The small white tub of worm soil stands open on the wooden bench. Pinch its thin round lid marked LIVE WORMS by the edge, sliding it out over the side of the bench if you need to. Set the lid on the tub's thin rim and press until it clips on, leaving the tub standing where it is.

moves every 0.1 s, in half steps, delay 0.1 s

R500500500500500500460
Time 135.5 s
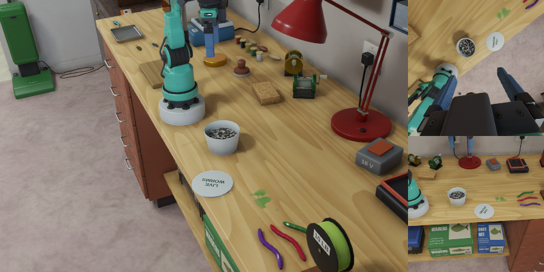C533 R498609509500600500485500401076

R499506498498498501460
R498516494496494501460
R494534485494488502500
R489556477489482504500
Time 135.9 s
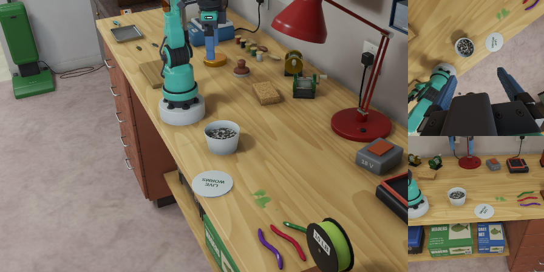C533 R498611508499600498488498401067

R488574470485476506460
R489586466483472507464
R489592461481470507500
R489594461480468508500
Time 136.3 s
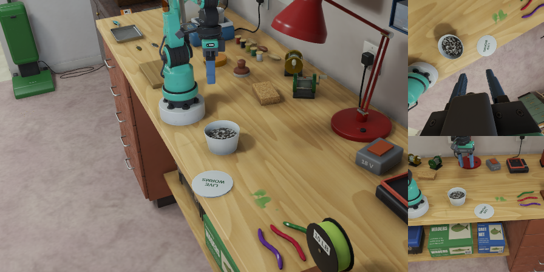C533 R495628501497599486507487401036

R491596461480468508500
R493596462481468507500
R498594462481468507500
R498594462481468507500
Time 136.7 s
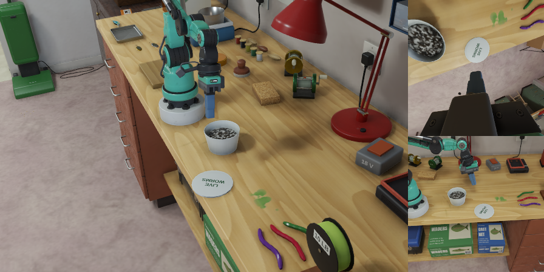C533 R494649493496596471531474409000

R500596463481468507500
R503596464480468508500
R503588469481470507500
R502576473486474508500
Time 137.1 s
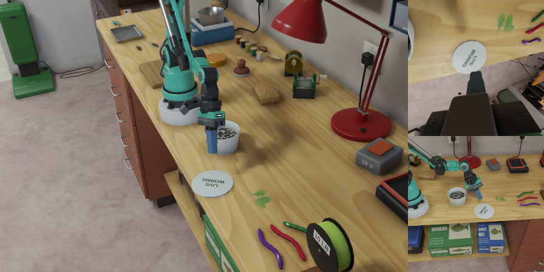C533 R494670485500590457554464424000

R503558481489482504500
R504538488493488503500
R502520495496494501500
hold
